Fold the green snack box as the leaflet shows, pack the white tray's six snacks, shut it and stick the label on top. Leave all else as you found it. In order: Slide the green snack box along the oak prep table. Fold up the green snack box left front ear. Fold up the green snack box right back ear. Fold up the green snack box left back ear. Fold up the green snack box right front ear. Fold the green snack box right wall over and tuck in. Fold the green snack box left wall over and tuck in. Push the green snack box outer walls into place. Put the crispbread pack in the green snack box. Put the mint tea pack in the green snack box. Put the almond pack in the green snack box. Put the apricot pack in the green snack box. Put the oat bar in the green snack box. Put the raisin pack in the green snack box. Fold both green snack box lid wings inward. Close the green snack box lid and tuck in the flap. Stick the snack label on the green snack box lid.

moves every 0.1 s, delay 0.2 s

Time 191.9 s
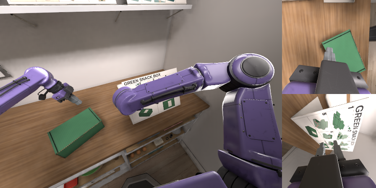C544 R499592338520570569484433573031e566532308 L405607342537593508521500402000e375559251 E488544

B500500445
B500500454
R498500499 L499500499 B500500464
B500500475
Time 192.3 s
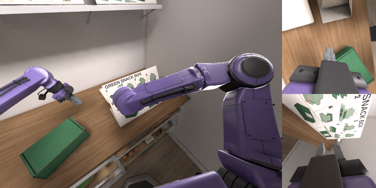C544 R499592338520570569484433573031e567532307 L405607342537593508521500402000e375559252 E488544

B500500487
R498499500 L498500498
hold
hold
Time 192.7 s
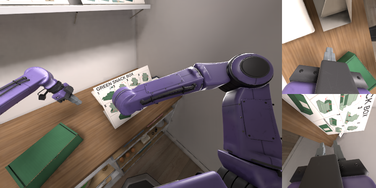C544 R498592338520570569484433573031e568532306 L405607342537593508521500402000e376559254 E488544

hold
hold
R503501502
R514506514502497501500
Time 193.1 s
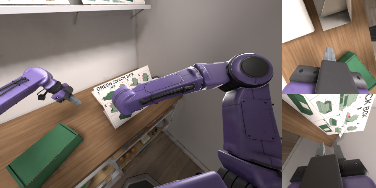C544 R498592338520570569484433573031e568532306 L405607342537593508521500402000e376559254 E488544

R527513529503494502500
R539518541505492502500e557541506
R544521545505491503500
R545521546506490503500
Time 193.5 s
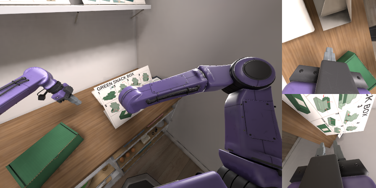C544 R503594344516569571482431571031e574535307 L405607342537592508521500402000e376559254 E488544

R544520545506490503500
R544520545507490502500
R544520544507491502500
R544521545506491502500
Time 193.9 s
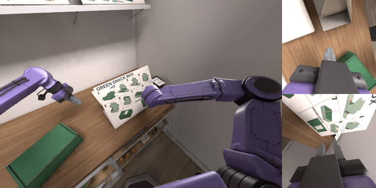C544 R517600359506565576477427564031e593550306 L405607342537593508521500402000e375559254 E488544

R544520545506490503500e537530473
R544520546506490503500
R544520545506490503500
R544519545506490502500
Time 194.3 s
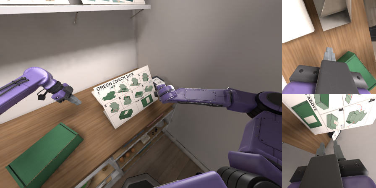C544 R531607373497560580473422557031e608560298 L405607342537593508521500402000e375559254 E488544

R544520545506490502500
R541521547506490503500
R535524549506491503500
R520527551
